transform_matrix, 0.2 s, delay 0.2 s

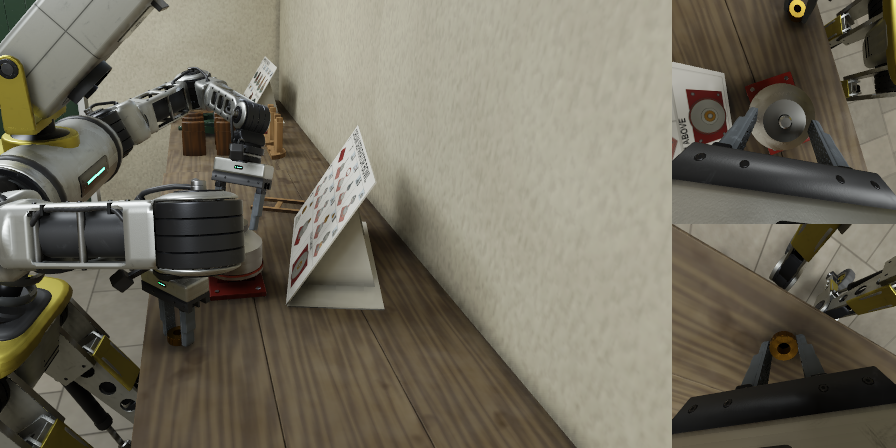R 236 -56 18, 0 0 -100, -80 61 0, 35. L 309 167 129, -13 -35 -93, -94 35 0, 71. Base. Camera 423 -793 561, 8 91 -41, 100 -6 6
right matrix: -0.606 -0.795 0.001 0.236 -0.795 0.606 0.000 -0.056 0.000 -0.001 -1.000 0.018; gripper: 0.035
left matrix: -0.327 -0.935 -0.134 0.309 -0.867 0.353 -0.352 0.167 0.376 0.001 -0.927 0.129; gripper: 0.071
base: 0.000 0.000 0.000

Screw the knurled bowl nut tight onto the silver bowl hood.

right matrix: -0.526 -0.850 0.002 0.249 -0.850 0.526 0.002 -0.021 -0.003 -0.001 -1.000 0.085; gripper: 0.025
left matrix: -0.326 -0.935 -0.137 0.315 -0.862 0.354 -0.362 0.175 0.387 0.000 -0.922 0.154; gripper: 0.083
